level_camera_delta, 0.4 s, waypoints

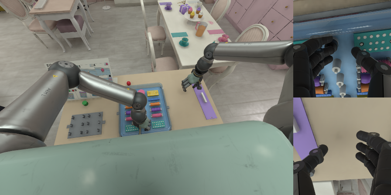R 315 663 437, -1 100 0, -99 -1 -12, 53, tips 0 -36 145, 23 34 147, 0 34 147, -23 34 147. L -33 715 166, 2 100 -1, -100 2 9, 30, tips 0 27 145, 23 -26 147, 0 -21 144, -23 -25 146. Base. Camera 782, 0 88 47, 100 0 0

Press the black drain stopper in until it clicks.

R500500501500500499499t500500500i500501500m500501500r500500500 L486477517501500501511t500500500i500500500m500489507r500499500 B500500500
